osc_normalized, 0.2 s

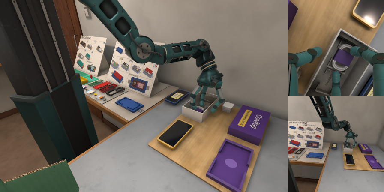R 467 191 896, -11 -26 -96, -90 43 -1, 66, tips 0 -41 152, 36 21 152, -36 21 153. Base. Camera 419 -413 1276, -30 82 -48, 95 30 -7

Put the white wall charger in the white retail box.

[0.000, 0.000, 0.000, 0.000, 0.000, 0.000, 0.10, 0.000, 0.000, 0.000, 0.000, 0.000, 0.000, 0.000, 0.000, 0.000, 0.000, 0.000, 0.000]
